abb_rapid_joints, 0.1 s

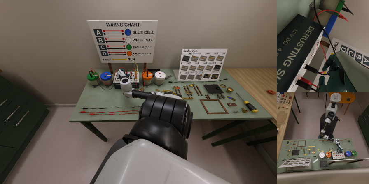R joints -14 46 96 -36 -53 13, 404 -611 138, 4 -96 -28, 100 4 0, 6, tips 17 32 106, 18 62 108, 6 43 74, -10 41 64, -22 39 59. Torso joints 409. Base. Head -64 50. Camera 27 -75 657, 28 -58 -77, -90 -44 1
MoveAbsJ [-13.7,46.4,95.8,-36.4,-52.7,12.9], vmax, fine, tool0;
g_MoveTo 5.6;
Set_thumb [17.1,32.3,106.3];
Set_index [18.1,62.4,108.1];
Set_middle [6.4,43.2,74.1];
Set_ring [-10.2,41.2,64.1];
Set_little [-21.8,39.4,58.7];
Set_torso [409.4];
Set_base [0.0,0.0,0.0];
Set_head [-64.0,49.9];

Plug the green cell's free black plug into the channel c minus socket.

MoveAbsJ [-13.7,46.2,95.7,-36.5,-52.6,12.9], vmax, fine, tool0;
g_MoveTo 7.6;
Set_thumb [17.2,27.4,106.3];
Set_index [17.6,66.7,107.6];
Set_middle [6.4,43.5,75.0];
Set_ring [-10.2,41.3,65.3];
Set_little [-21.4,39.4,58.6];
Set_base [0.2,0.0,0.0];
